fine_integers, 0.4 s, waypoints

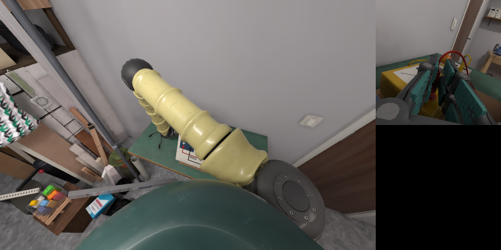R 542 -420 115, -47 -88 -2, -88 47 0, 12. Base. Head -34 49. Camera 114 -42 816, 55 -37 -75, -55 -83 0
54202,-41953,11496,8501,-14261,8336,1165,0,0,0,-5861,8498

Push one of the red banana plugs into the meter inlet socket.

54201,-42025,11224,8509,-14265,8345,14,-3,2,-9,-5838,8500
